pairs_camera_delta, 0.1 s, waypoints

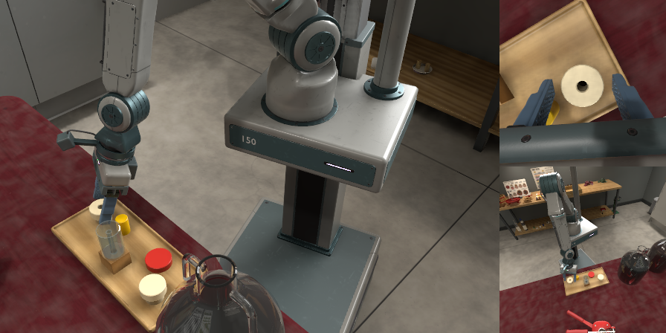R -289 76 1000, -32 79 52, -36 -61 70, 64. Camera 754, 0 -76 -65

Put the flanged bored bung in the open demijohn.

position x=+1 y=+0 z=+0 rotation rx=-0.6 ry=+0.2 rz=-0.4 grip=-26
